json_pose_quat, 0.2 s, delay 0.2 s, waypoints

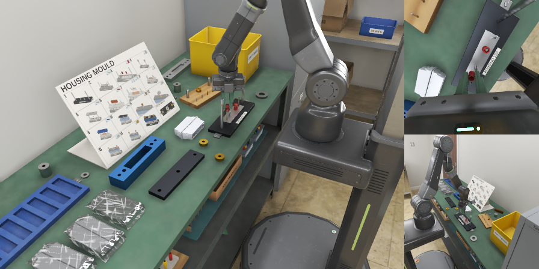R 396 -17 78, 0 0 -100, -87 -49 0, 14. Base. Camera -60 1014 761, 39 -71 -59, -88 -47 -2
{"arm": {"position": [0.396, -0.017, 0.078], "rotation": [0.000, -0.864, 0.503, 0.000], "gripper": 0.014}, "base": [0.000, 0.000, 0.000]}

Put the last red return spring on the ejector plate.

{"arm": {"position": [0.389, -0.026, 0.076], "gripper": 0.000}}
